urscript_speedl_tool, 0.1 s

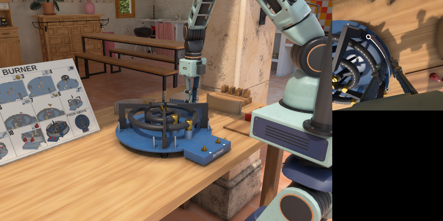R 103 373 1101, 0 100 0, 69 0 72, 18. Base. Camera 462, 0 34 94, 100 0 0

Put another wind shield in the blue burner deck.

speedl(in_tool([0.003, 0.005, -0.104, -0.01, -0.02, -0.04]), a=5)
rq_move(222)
set_base([0.000, 0.000, 0.00])
